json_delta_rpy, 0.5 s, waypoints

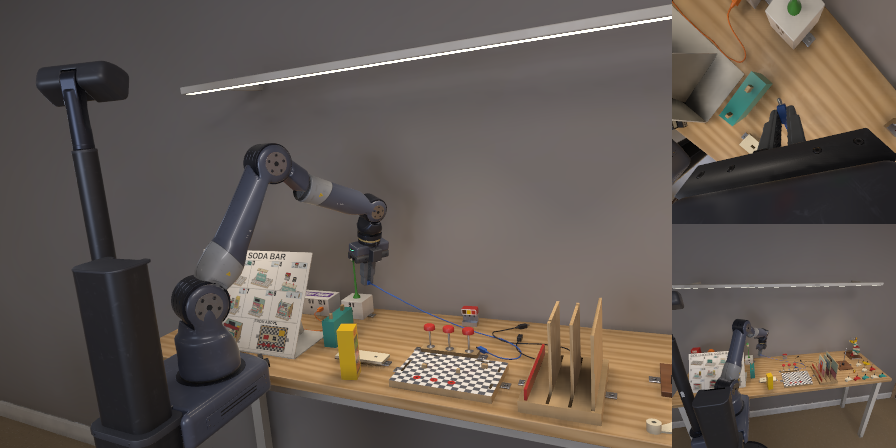R 534 -197 167, 11 20 -97, 86 -51 -1, 11. Base. Camera -827 -892 618, 85 49 -18, 48 -87 -10

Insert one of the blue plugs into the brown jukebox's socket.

{"arm": {"position": {"x": 74.4, "y": 154.9, "z": 37.9}, "rotation": {"roll": 0.1, "pitch": 0.0, "yaw": 0.0}, "grip": 0.00}, "base": {"forward": 0.1, "left": -0.2, "turn_left": 0.0}}
